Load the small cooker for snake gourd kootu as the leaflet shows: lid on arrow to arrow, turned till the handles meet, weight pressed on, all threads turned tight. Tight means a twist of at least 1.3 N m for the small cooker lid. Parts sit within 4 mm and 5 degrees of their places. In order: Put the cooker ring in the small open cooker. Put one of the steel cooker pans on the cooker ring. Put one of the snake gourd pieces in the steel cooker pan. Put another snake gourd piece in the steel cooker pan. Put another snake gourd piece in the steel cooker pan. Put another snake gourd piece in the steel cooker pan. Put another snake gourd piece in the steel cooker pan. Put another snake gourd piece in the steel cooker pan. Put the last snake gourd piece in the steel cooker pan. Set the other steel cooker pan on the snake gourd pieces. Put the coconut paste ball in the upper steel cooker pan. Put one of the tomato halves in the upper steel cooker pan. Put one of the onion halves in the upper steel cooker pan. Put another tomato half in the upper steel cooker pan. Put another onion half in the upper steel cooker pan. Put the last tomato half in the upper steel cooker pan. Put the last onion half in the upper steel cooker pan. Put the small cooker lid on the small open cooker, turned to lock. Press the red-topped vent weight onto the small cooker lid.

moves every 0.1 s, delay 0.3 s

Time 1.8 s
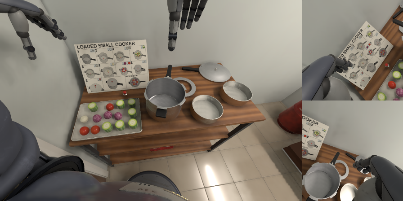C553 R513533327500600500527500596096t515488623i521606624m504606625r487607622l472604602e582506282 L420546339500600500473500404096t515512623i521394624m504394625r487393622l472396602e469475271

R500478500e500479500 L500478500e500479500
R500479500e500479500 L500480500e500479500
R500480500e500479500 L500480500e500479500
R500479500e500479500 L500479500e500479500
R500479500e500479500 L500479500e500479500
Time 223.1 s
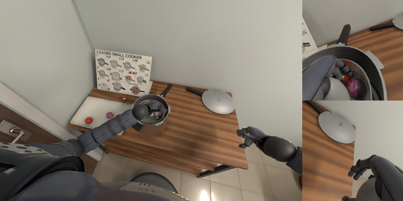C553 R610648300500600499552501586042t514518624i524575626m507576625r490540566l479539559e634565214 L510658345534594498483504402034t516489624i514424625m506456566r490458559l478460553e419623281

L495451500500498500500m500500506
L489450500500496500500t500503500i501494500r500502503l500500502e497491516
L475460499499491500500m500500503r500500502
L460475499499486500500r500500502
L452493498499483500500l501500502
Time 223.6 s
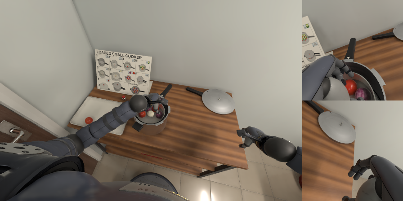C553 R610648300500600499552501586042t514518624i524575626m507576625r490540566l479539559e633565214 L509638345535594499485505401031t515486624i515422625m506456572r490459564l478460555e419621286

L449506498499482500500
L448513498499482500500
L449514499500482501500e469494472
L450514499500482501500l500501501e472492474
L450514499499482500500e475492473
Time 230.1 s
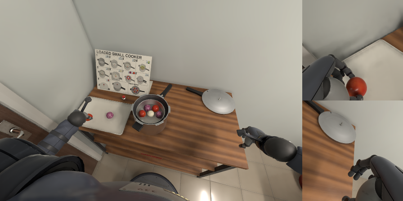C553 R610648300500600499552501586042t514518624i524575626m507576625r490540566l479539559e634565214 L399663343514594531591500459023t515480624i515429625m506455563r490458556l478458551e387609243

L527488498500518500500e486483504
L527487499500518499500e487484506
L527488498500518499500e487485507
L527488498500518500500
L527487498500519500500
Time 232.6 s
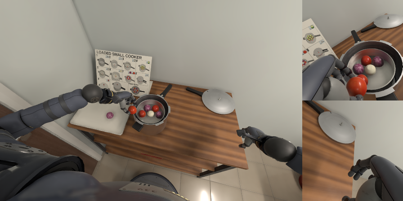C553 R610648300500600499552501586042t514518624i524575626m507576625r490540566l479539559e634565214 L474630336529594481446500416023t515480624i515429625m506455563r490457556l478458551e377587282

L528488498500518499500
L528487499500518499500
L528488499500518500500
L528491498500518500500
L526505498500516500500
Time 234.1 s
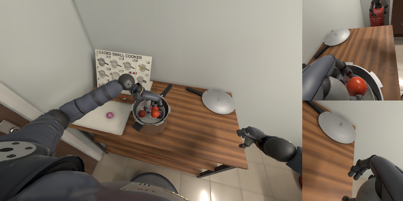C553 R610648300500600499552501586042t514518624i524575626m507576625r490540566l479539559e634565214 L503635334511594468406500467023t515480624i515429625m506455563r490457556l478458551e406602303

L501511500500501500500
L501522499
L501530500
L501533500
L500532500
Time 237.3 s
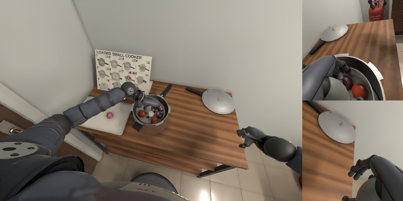C553 R610648300500600499552501586042t514518624i524575626m507576625r490540566l479539559e633565214 L501643334511594468405500469034t515487624i515419626m506457574r490460566l478461559e406604301

L449498514503514500500
L448500513503514500500
L448500513503514501500
L448500514503514501500
L449499514503514500500
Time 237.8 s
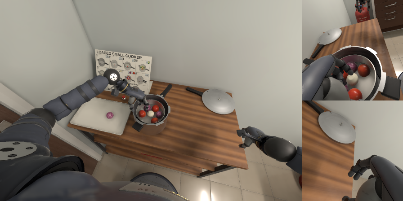C553 R610648299500600499552501586042t514518624i524575626m507576625r490540566l479539559e634565214 L479637340504596472401501489038t514489624i515417625m506457574r490460566l478461559e397596300

L449499514504514500500
L448501513504513500500
L449503513503513500500
L452512512503513500500
L457522511503512500500
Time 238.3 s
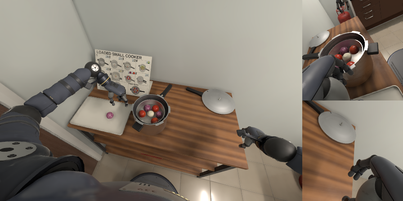C553 R610648299500600499552501586042t514518624i524575626m507576625r490540566l479539559e634565214 L451637348497597478401501514038t514489624i515417625m506457574r490460566l478461559e389589298

L467534509502509500500
L479541506501506500500
L490540503501504501500
L497533501
L500522500
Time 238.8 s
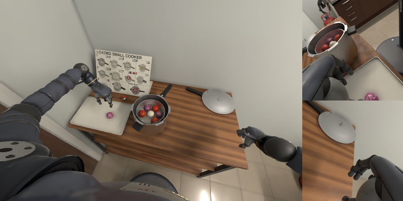C553 R610648299500600499552501586042t514518624i524575626m507576625r490540566l479539559e634565214 L428650354495598483406501534038t514490624i515417625m506457574r490460566l478461559e391590300

L500513499
L500506499
L500502500
hold
hold
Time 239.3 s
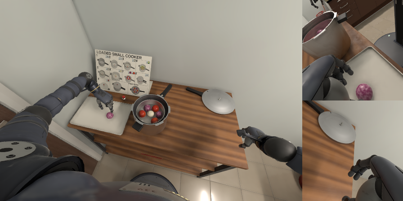C553 R610648300500600499552501586042t514518624i524575626m507576625r490540566l479539559e634565214 L427661354494598484407500536038t514489624i515417625m506457574r490460566l478461559e395593301

L501504500
L500510499
L500519499e506504503
L500525499
L501525500
L500521500
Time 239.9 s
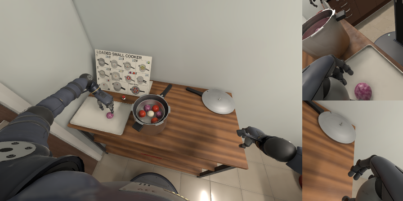C553 R610648300500600499552501586042t514518624i524575626m507576625r490540566l479539559e634565214 L427664354494598484407500536038t514490624i515417625m506457574r490460566l478461559e396594301

L500515500
L500509500
L500504500
hold
hold
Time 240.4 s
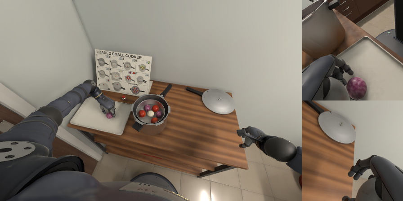C553 R610648300500600499552501586042t514518624i524575626m507576625r490540566l479539559e634565214 L427675354494598484407500536038t514489624i515417625m506457574r490460566l478461559e402598303

Lt500495500i500504500
Lt500494500i500505500
hold
Lt500496500i500505500
Lt500497500i500505500
Lt500497500i500505500
Lt501496500i500506500
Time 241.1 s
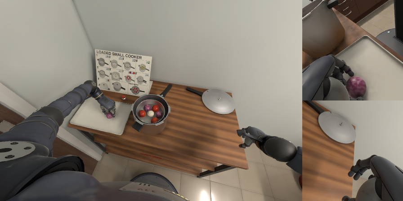C553 R610648300500600499552501586042t514518624i524575626m507576625r490540566l479539559e634565214 L427676354494598484407500536030t514485624i515421626m506457574r490460566l478461559e402598304

Lt501496500i500506500
Lt500498499i500503499
Lt500493499i501506499m500500498r500500499l501500499
Lt501489498i502510498m500500497r500500497l501500497
Lt501488498i501511498m500500497
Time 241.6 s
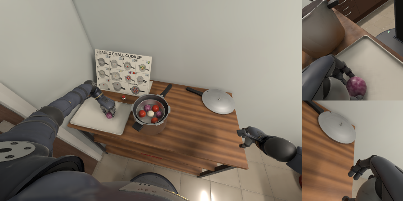C553 R610648300500600499552501586042t514518624i524575626m507576625r490540566l479539559e634565214 L427676354494598484407500536024t515481625i515427626m506457574r490460566l478461559e402598304

Lt501488498i501512498m500500497r500500497
Lt501488498m500500497r500500497l501499498
Lm500500497l501499498
Lm500500497r500500497l500500498
Lm500500497l500500498
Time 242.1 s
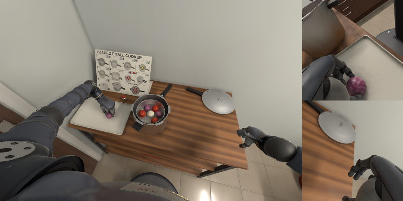C553 R610648300500600499552501586042t514518624i524575626m507576625r490540566l479539559e634565214 L427676354494598484407500536022t515480624i515428625m506457570r490460562l479461557e402598304

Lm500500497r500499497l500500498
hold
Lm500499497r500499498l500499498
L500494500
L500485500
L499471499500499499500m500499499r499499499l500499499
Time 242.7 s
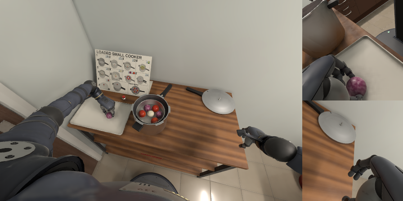C553 R610648300500600499552501586042t514518624i524575626m507576625r490540566l479539559e634565214 L427676354494598484407500536022t515480624i515429625m506457565r490459558l479460553e402598304

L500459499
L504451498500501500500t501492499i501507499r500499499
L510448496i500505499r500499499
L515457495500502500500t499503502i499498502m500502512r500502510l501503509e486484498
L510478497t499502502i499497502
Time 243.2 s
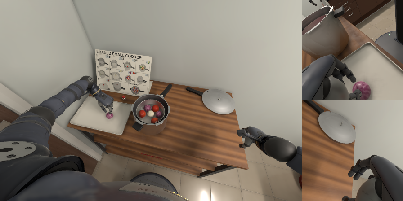C553 R610648300500600499552501586042t514518624i524575626m507576625r490540566l479539559e634565214 L427662354494599484406500535007t516469622i516439624m506455563r490458556l478458551e394592300

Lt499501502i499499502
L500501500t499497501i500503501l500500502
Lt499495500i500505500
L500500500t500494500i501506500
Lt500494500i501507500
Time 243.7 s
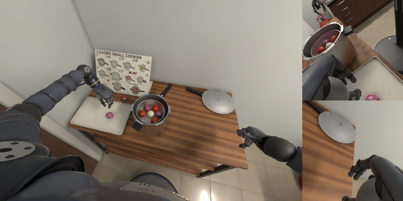C553 R610648300500600499552501586042t514518624i524575626m507576625r490540566l479539559e633565214 L431648353494599485407500537005t515468624i516439626m507457574r490460566l479461560e390588300

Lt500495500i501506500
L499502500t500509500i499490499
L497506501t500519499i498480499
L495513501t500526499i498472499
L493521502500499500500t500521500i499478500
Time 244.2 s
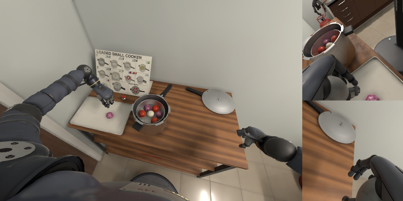C553 R610648300500600499552501586042t514518624i524575626m507576625r490540566l479539559e634565214 L432648353494599484407500537000t515461625i516447626m507457574r490460566l479461560e390588300

L492524502t500512500
L492523502500499500500
L494518502500499501500
L496512502
L498505501500499500500
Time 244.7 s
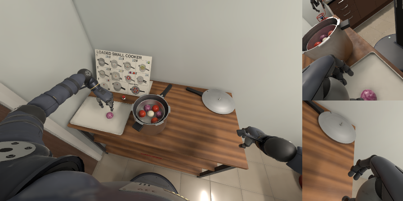C553 R610648300500600499552501586042t514518624i524575626m507576625r490540566l479539559e634565214 L429656353494599484407500537036t515488624i515418626m506457575r490460566l479461560e392591300

hold
L500500500
hold
hold
L500505500
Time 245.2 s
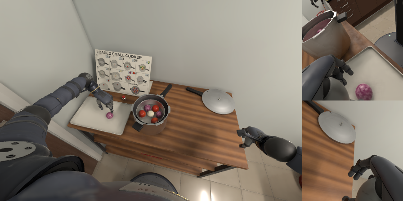C553 R610648300500600499552501586042t514518624i524575626m507576625r490540566l479539559e634565214 L427661354494598484406500535037t515490624i515417626m506457575r490460566l479461560e394593301

L500510500
L500519500500501500500
L499525500
L500526500
L500521500
L500515500
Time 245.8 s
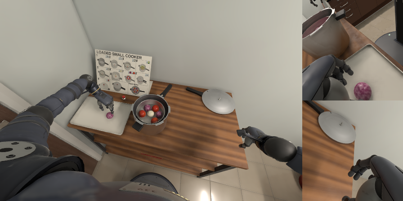C553 R610648300500600499552501586042t514518624i524575626m507576625r490540566l479539559e634565214 L427666354494598484407500536038t515490624i515417626m506457575r490460566l479461560e397595302

L500510500
hold
hold
Lt500494500i500504500
hold
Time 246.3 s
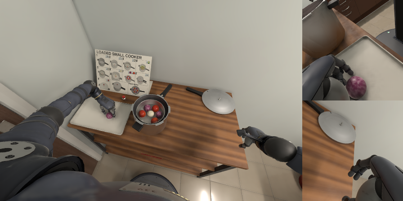C553 R610648300500600499552501586042t514518624i524575626m507576625r490540566l479539559e634565214 L427676354494598484407500536038t515490624i515417626m506457575r490460566l479461560e403598304

Lt500494500i500504500
Lt500496500i500505500
Lt500497500i500505500
Lt500497500i500506500
Lt500496500i500506500
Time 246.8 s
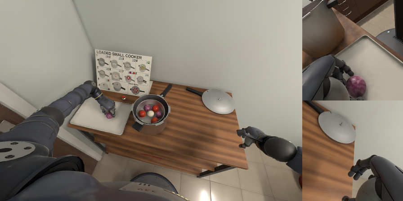C553 R610648300500600499552501586042t514518624i524575626m507576625r490540566l479539559e634565214 L427676354494598484407500536031t515485624i515421626m506457575r490460566l479461560e403598304

Lt500496500i500506500
Lt500497500
Lt500493499i501508498m500500498r500499498l500499498
Lt501488498i502513497m500500497r500500497l501500497
Lt501487498m500500497l501499497
Lt501485497i502513497m500500497r500500497l501499497
Lm500500497r500500497
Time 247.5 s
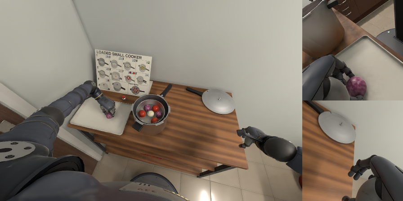C553 R610648300500600499552501586042t514518624i524575626m507576625r490540566l479539559e634565214 L427676354494598484407500536024t515482625i515428626m507457573r490460565l478461559e403598304

Li501513497m500500497l500500498
Lm500500497r500500497l500500498
hold
Lt501487498m500500497r500499497l500499498
hold
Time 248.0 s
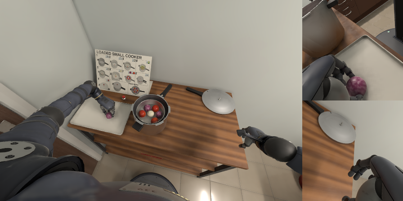C553 R610648300500600499552501586042t514518624i524575626m507576625r490540566l479539559e634565214 L427676354494598484407500536022t515480624i515429625m507457569r490460561l479460555e403598304

L500499500m500500497r500499498l500499498
L500494500
L500485500
L500471500m500499499r500499499
L500458499
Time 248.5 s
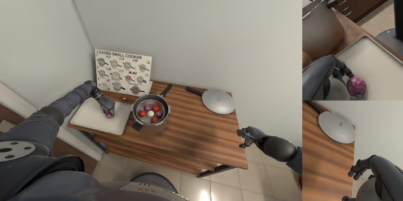C553 R610648300500600499552501586042t514518624i524575626m507576625r490540566l479539559e634565214 L427676354494598484407500536022t515480624i515429625m507457565r490459557l478459552e403598304

L504450498e476481494
L510448496500501500500e479480496
L520450494500503500500
L529455491499504500500
L539465488499504500500
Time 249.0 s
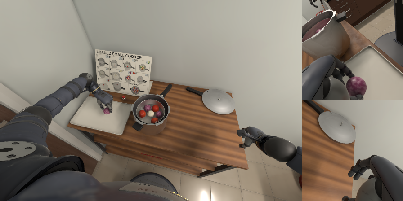C553 R610648300500600499552501586042t514518624i524575626m507576625r490540566l479539559e634565214 L428659354494599484407500536023t515480624i515429625m507456563r490458556l478459551e394592301

L546475486500505500500
L551485484500506499500
L553493483499506499500
L553497483499506500500
L553498483500506500500
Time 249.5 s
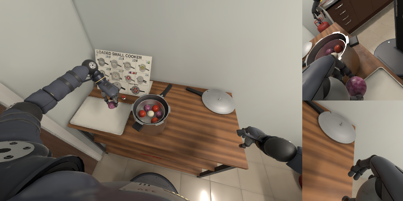C553 R610648300500600499552501586042t514518624i524575626m507576625r490540566l479539559e634565214 L445638348492599485410499543023t515480624i515429625m507456563r490458556l478459551e391588301

L552499483500506500500e527510513
L550500484500506499500e528509513
L543499487500505499500
L534499489500504500500
L522499492500503500500
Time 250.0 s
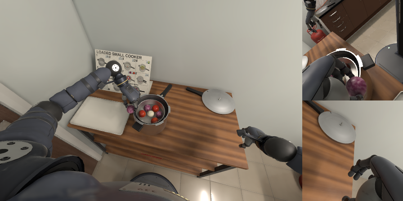C553 R610648299500600499552501586042t514518624i524575626m507576625r490540566l479539559e634565214 L473636339490598485415499553023t515480624i515429625m507456563r490458556l478459551e404594307

L513500495
L506500498
Lt500486497m500499499r499499499
hold
hold
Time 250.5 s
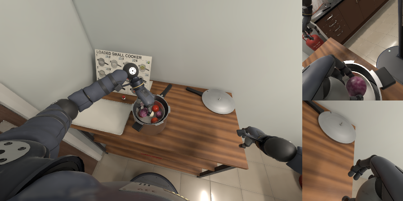C553 R610648299500600499552501586042t514518624i524575626m507576625r490540566l479539559e633565214 L489635334489598486419499559023t515480624i515429625m507456563r490458556l478459551e414597312

L499505500
L499511500500500499500
L499522500
L499530500
L500533500
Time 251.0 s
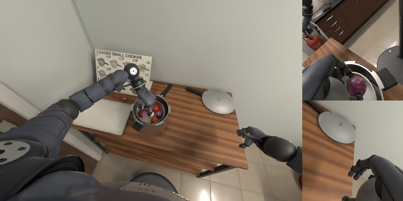C553 R610648300500600499552501586042t514518624i524575626m507576625r490540566l479539559e633565214 L490636334490598486419500559023t515480624i515429625m507455562r489457556l478459551e415598311

L500531500
L501526500
L500519499
L500513499
L500508500t501490498i502510498
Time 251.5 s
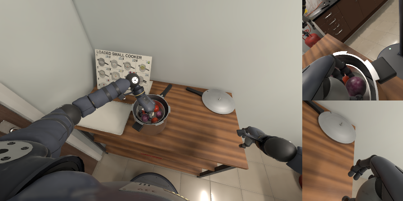C553 R610648299500600499552501586042t514518624i524575626m507576625r490540566l479539559e634565214 L489651334490599486419500558023t515480624i515429625m507455562r489457556l478459551e416602308

L500504500t500497500i500503500
Lt500501500i500499500
L500500500t500502500i500498500
Lt500503500i500497500
Lt500504500i500496500
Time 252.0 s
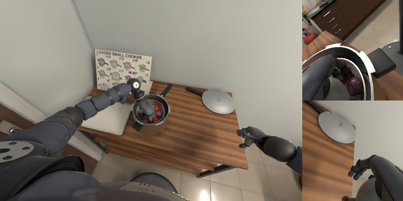C553 R610648299500600499552501586042t514518624i524575626m507576625r490540566l479539559e634565214 L489658334490599486419500558024t515481624i515428625m507455562r489457556l478459551e418604307

hold
Lt500501500m500501504r500501504l500501502
Lm500502507l501502505
Lm500501508r500502507l500501504
Lm500501507
